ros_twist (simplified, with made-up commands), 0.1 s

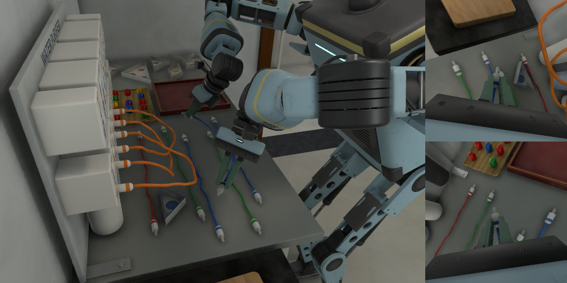R 495 -215 896, 46 -32 -83, -73 -66 -15, 13. L 493 143 899, 47 33 -82, 77 -61 20, 13. Base. Camera 684 698 1409, -23 -80 -56, -96 27 1

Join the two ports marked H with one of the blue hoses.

right_twist: {linear: {x: -0.019, y: 0.104, z: 0.194}, angular: {x: -0.07, y: 0.10, z: 0.51}}
right_gripper: {position: 0.000}
left_twist: {linear: {x: -0.013, y: 0.018, z: 0.192}, angular: {x: 0.14, y: 0.04, z: -0.47}}
left_gripper: {position: 0.000}
cmd_vel: {linear: {x: 0.000, y: 0.000}, angular: {z: 0.00}}
